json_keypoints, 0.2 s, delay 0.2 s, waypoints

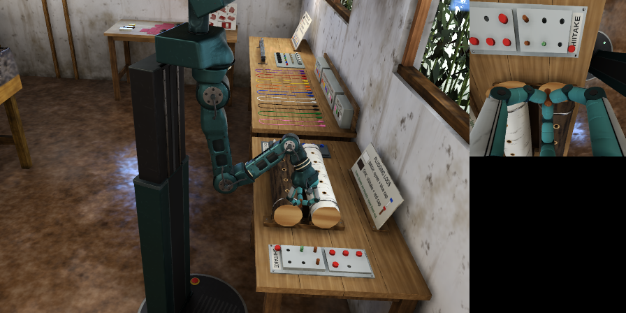R 399 93 177, 0 0 -100, -99 16 -1, 7, tips 0 -11 135, 11 6 135, -10 6 136. Base. Camera 533 -1090 1063, -27 81 -51, 94 35 5
{"arm": {"points": [398.7, 93.6, 297.5, 412.6, 90.9, 177.5, 385.8, 95.2, 177.4], "thumb": [0.0, -11.4, 135.2], "index": [10.8, 6.2, 135.2], "middle": [-10.2, 5.9, 135.7]}, "base": [0.0, 0.0, 0.000]}

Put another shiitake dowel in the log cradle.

{"arm": {"points": [355.1, 182.9, 297.5, 365.0, 184.9, 177.5, 345.3, 181.9, 177.5], "thumb": [0.0, -6.8, 131.7], "index": [3.7, 1.7, 129.6], "middle": [-2.6, 1.1, 130.3]}}
